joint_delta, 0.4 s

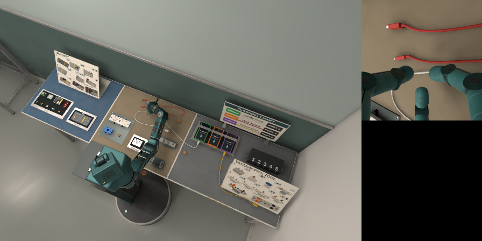R joints -91 43 70 61 -72 125, -95 592 63, -49 22 -85, 73 -42 -53, 24, tips 0 -21 152, 17 10 152, -17 10 152. Torso joints 605. Base. Camera 528 -122 1848, -18 36 -91, 92 38 -3

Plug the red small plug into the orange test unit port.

R480517340700534263497t500501501i500500500m501500501
